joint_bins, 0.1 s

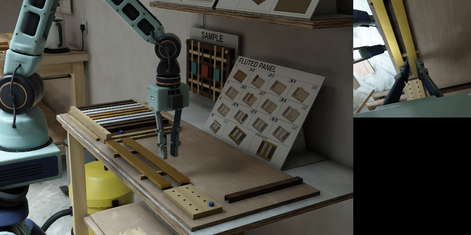R joints 30 14 -1 121 1 45 -121, 369 -197 952, 1 1 -100, 100 0 1, 21. Torso joints 340. Base. Camera -220 -1288 1418, 47 83 -29, 87 -49 0

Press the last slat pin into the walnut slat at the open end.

136 134 126 119 129 131 117 38 128 128 128 128
